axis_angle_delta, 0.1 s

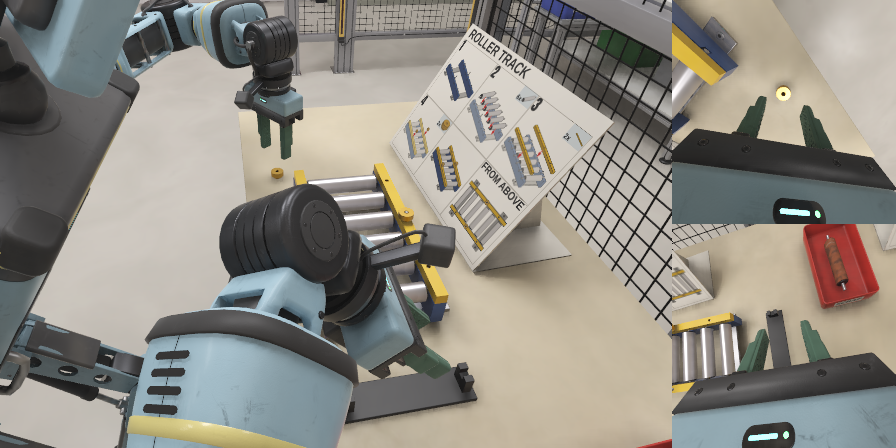R 555 -205 175, 64 7 -76, 11 -99 0, 46. L 404 342 72, -1 0 -100, -67 74 0, 48. Base. Camera 425 -473 564, 10 76 -65, 99 -10 4

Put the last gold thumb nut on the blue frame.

right position: 0.0 0.0 0.0
left position: 0.0 0.0 -2.2; rotation: 0.04 0.08 1.00 3.9
base: 0.0 0.0 0.0
